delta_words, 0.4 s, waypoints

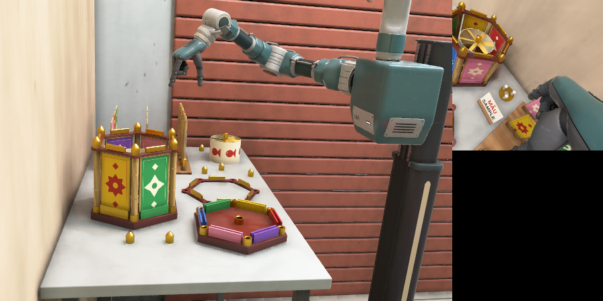R -115 203 1436, -1 100 0, -86 -1 -51, 60, tips 15 -5 124, 15 97 126, 6 44 74, -10 40 66, -21 39 59. Base. Camera 514, 2 28 96, 100 -7 0

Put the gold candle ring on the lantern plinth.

R left 72 down 43 near 45 tipnear 1 tipright 1 close 27t500521500i500482499m500500500r500499500l500500500 B500500500
